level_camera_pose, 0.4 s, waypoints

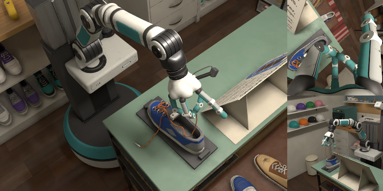R 92 846 524, 32 87 -37, -75 0 -66, 2, tips 0 -8 134, 97 -31 142, 6 7 134, -7 8 134, -94 -30 142. Base. Camera 1114, -7 81 58, 100 8 0
R523711381532587463425500434002t500500500i500500500m500500500r500500500l500500500 B500500500

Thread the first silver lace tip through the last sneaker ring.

R522697385538582456425500434000t500504496m496496496r504496496
